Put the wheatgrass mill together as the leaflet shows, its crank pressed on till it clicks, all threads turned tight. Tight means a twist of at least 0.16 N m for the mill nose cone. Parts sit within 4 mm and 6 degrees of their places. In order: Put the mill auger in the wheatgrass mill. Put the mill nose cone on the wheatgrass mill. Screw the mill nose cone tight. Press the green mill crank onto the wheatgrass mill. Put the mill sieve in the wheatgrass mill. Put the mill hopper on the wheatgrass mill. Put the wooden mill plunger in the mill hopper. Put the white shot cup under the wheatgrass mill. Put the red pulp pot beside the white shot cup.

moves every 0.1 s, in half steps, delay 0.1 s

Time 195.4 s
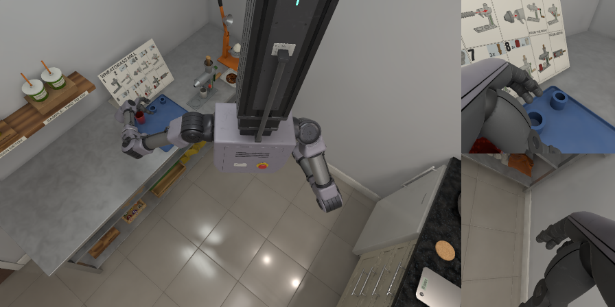C562 R626854436536592486473525593096t515488623i526605624m505606625r484606622l460602603e625782344 L389840499563573527540500408073t515497624i524410626m505410626r489460566l473462560e403772398

L427490460496500507500
L451492471497502505500
L477496485
hold
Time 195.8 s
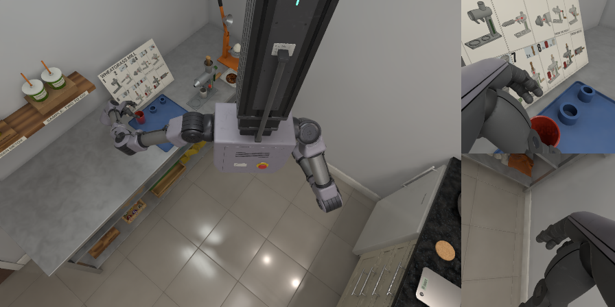C562 R626854436536592486473525593096t515488623i526605624m505606625r484606622l460602603e625782344 L376838492559576525539500408073t515497624i524410626m505410626r489460566l473462560e400767398

hold
hold
hold
L503520505
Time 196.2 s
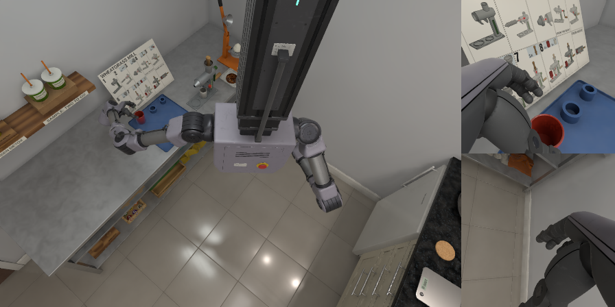C562 R626854437536592486473525593096t515488623i526605624m505606625r484606622l460602603e625782344 L375838491559577525539500408073t515497624i524410626m505410626r489460566l473462560e400767398

L507538508
L510552508
L511552506500498500500
L511546506
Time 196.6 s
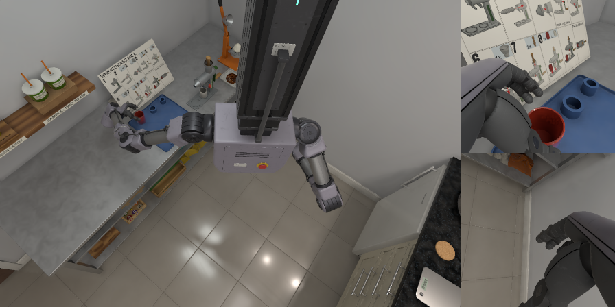C562 R626854437536592486473525593096t515488623i526605624m505606625r484606622l460602603e625782344 L377847493560576525539500408073t515497624i524410626m505410626r489460566l473462560e405774404

L509536504
L505520503
hold
L498500500
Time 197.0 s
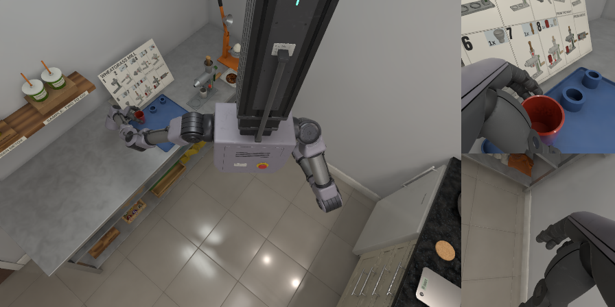C562 R627854437536592486473525593096t515488623i526605624m505606625r484606622l460602603e625782344 L379852493559576525540500408073t515497624i524410626m505410626r489460566l473462560e407777407

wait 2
Lt500498500m500502500
Lt500494500i500503500m500505500
hold
Lt500495500i500503500m500505500
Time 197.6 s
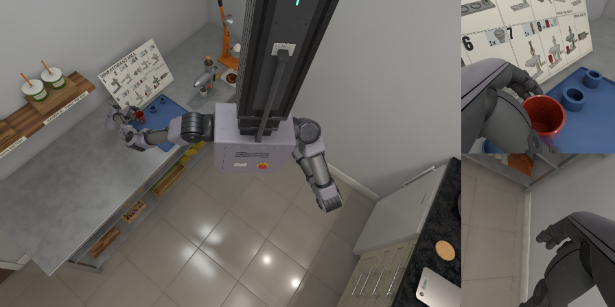C562 R627854437536592486473525593096t515488623i526605624m505606625r484606622l460602603e625782344 L378852493559576525540500408066t515494624i524411626m505413626r489460566l473462560e407777407

Lt500495500i500504500m500505500
Lt500495500m500505500
Lt500496500i500504500m500505500
Lt500496500i500504500m500506500
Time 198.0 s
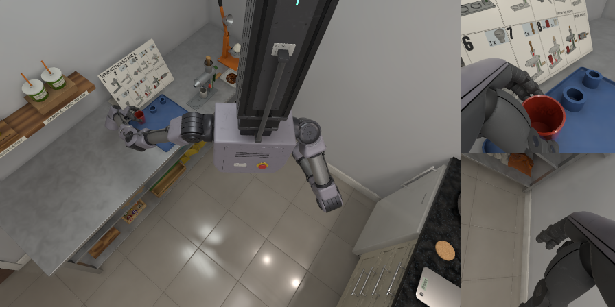C562 R627854437536592486473525593096t515488623i526605624m505606625r484606622l460602603e625782344 L378852493559576525540500408056t515488624i524416626m505419626r489460566l473462560e407777407

Lt500501500i500504500m500500499
Li500504500
Li500505500
Li500505500
Lt500496500i500501499m500501500
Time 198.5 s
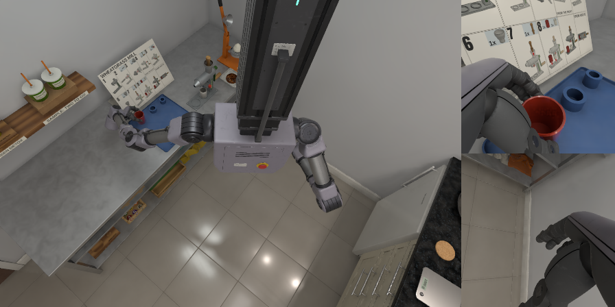C562 R626854437536592486473525593096t515488623i526605624m505606625r484606622l460602603e625782344 L378852493559576525540500408055t515490624i523422626m505419625r489460566l473462560e407777407

Lt501488499i500503499m500504499r500500498l500500498
Lt501482498i500507499m500507499r500500497
Lt501482498i499509499m500508499r500500497l500500497
L500496500i499511499m500509499r500500497
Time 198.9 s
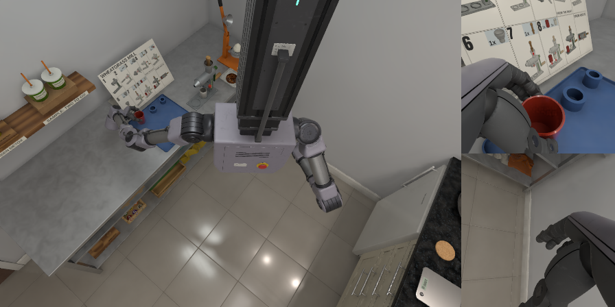C562 R627854437536592486473525593096t515488623i526605624m505606625r484606622l460602603e625782344 L378852493559576525540500408051t515487624i523421625m505420625r489460563l473462557e407777407

L500474500t501483498r500500497l500500498
L505452503500502500500t502482498r500500497l500500498
L539454520500506500500r500500497l500500498
L580472539500512500500
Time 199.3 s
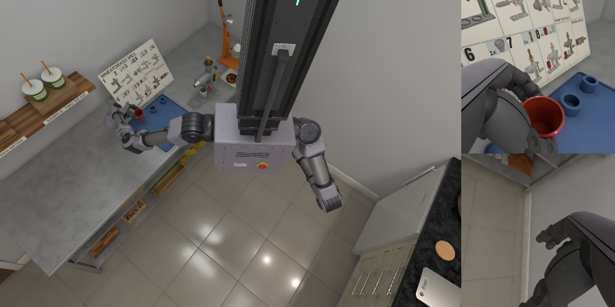C562 R626854436536592486473525593096t515488623i526605624m505606625r484606622l460602603e625782344 L379846494559577525539500408051t514487624i523422625m505421625r489460560l473462555e405775403

L607492553500514500500r500499498l500499498
L613500557502516500500
L611502556502516498500
L611504556500516498500r500499499l500499498
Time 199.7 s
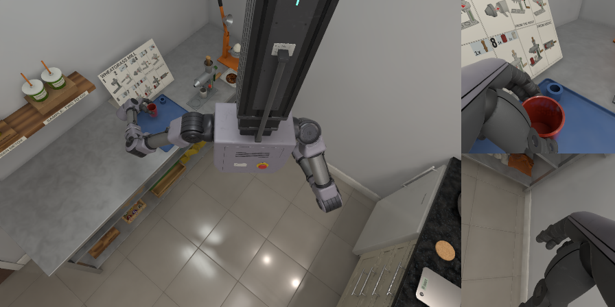C562 R627854436536592486473525593096t515488623i526605624m505606625r484606622l460602603e625782344 L400844504561577519529500404051t514487624i523422625m505421625r488459557l473461553e408780401

L615504557500516500500
L615504557500516500500
L613504557500516500500r500499499l500499499
L611504556500516500500
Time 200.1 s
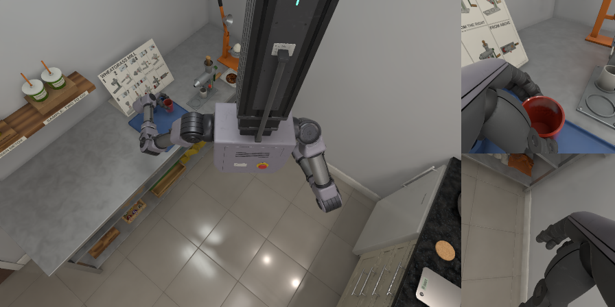C562 R627854436536592486473525593096t515488623i526605624m505606625r484606622l460602603e625782344 L427845517564576511517500401051t514487624i523422625m505421625r488458556l472460551e424793411

L611504556500516502500
L611504554500514500500
L602508550500510500500
L590510546502506500500
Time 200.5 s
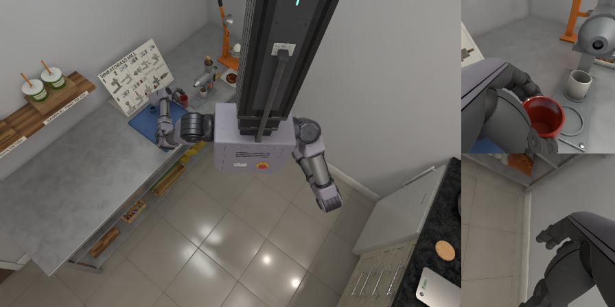C562 R627854437536592486473525593096t515488623i526605624m505606625r484606622l460602603e625782344 L449846528564577504507500400051t514487624i523422625m505421625r488457556l472460550e441798423

L570512537
L551510527500502500500
L528506514
L509502506
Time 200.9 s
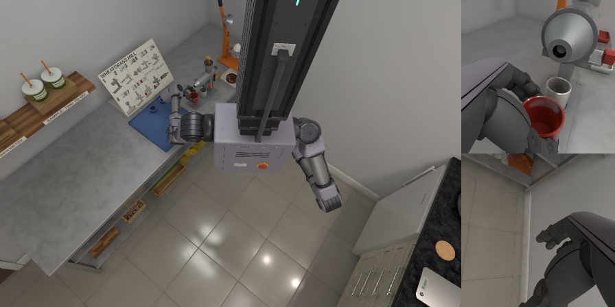C562 R627854437536592486473525593096t515488623i526605624m505606625r484606622l460602603e625782344 L461848534564577503505500400051t514487624i523422625m505421625r488457556l472460550e450799430

L500500500
hold
hold
L502500500499498504500
L502500500499498506500
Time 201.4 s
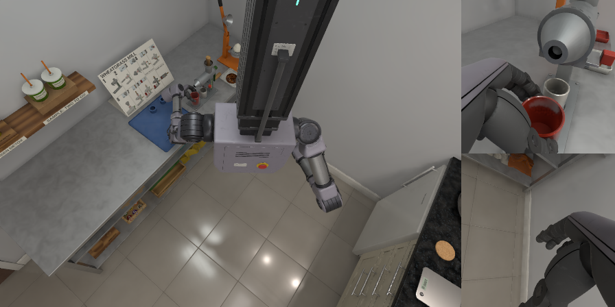C562 R627854436536592486473525593096t515488623i526605624m505606625r484606622l460602603e625782344 L461848534564577503505500400051t514487624i523422625m505421625r488457556l472460550e450800430

L502504500
L500508500500500502500
L500510502
L500510500
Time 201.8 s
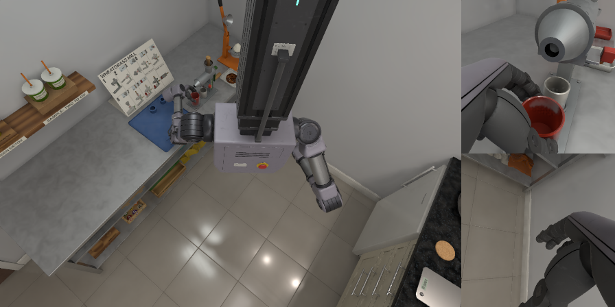C562 R626854436536592486473525593096t515488623i526605624m505606625r484606622l460602603e625782344 L461849534562578503506500400051t514487624i523422625m505421625r488457556l472460550e451800430

L500506500
L498502500
hold
hold
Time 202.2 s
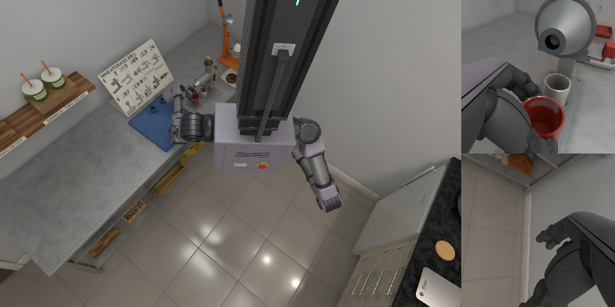C562 R627854436536592486473525593096t515488623i526605624m505606625r484606622l460602603e625782344 L461851534562578503506500400051t514487624i523422625m505421625r488457556l472460550e452800430

L500500500t502484498i499508499
Lt501493500i500503500m500503500
Lt500501500i500499500m500499500
hold
Li500499500m500499500
Lt500501500i500499500m500499500
Lt500502500i500498500m500498500
Lt500506500i501494500m500494500r500501502l500501502
Lt500507500i501491500m500492500r500501505l501502505
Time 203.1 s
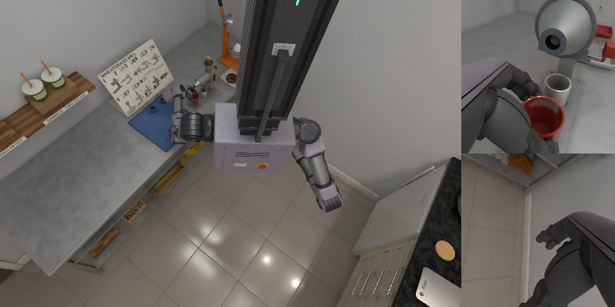C562 R627854437536592486473525593096t515488623i526605624m505606625r484606622l460602603e625782344 L461851534562578503506500400059t514492624i524418626m505416625r488458556l472460551e452800430

Li501492500m500493500r500502506l501503506
Lr500502506l500502505
Lt501501500r500501505l500500504
hold
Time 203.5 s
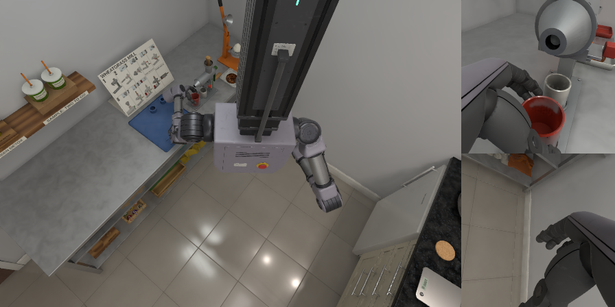C562 R627854437536592486473525593096t515488623i526605624m505606625r484606622l460602603e625782344 L461851534562578503506500400072t515497624i524410626m505410625r489460564l473463558e452800430

Lr500500502
Ll500500501
hold
L498498502
L480492498
L458484495
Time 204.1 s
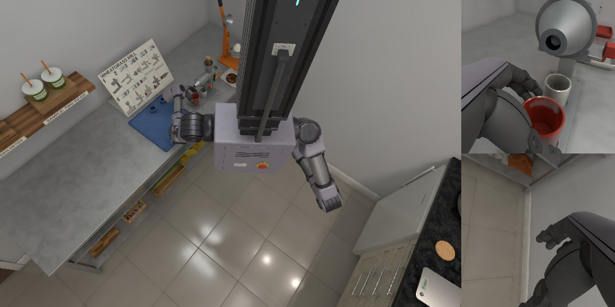C562 R627854437536592486473525593096t515488623i526605624m505606625r484606622l460602603e625782344 L460850534562578503506500400072t515497624i524410626m505410625r489460566l473462560e451799430

L437474478
L431466459
L431454438
L439440430
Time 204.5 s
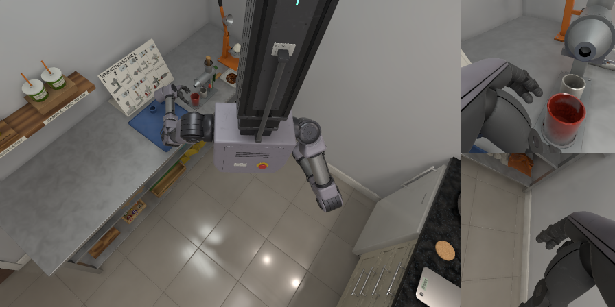C562 R626854437536592486473525593096t515488623i526605624m505606625r484606622l460602603e625782344 L446843526562579504506500400072t515497624i524410626m505410625r489460566l473462560e438798422

L447428430
L455426433
L466436446
L476452460
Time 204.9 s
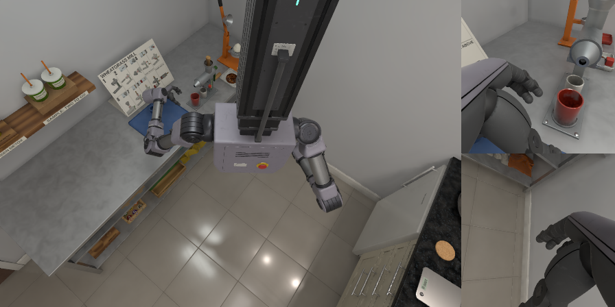C562 R626854436536592486473525593096t515488623i526605624m505606625r484606622l460602603e625782344 L437829513561579504506500400072t515497624i524410626m505410625r489460566l473462560e421791406

L486472479
L495490493
hold
hold
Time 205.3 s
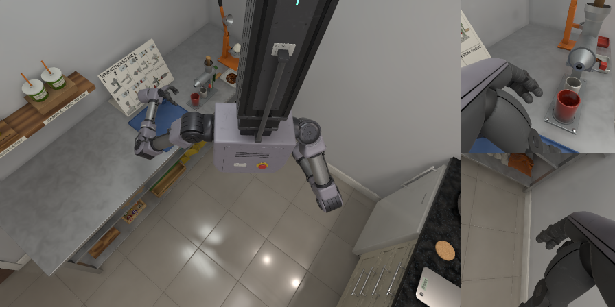C562 R627854437536592486473525593096t515488623i526605624m505606625r484606622l460602603e625782344 L435826510562579503506500400072t515497624i524410626m505410625r489460566l473462560e416787402

hold
hold
hold
hold
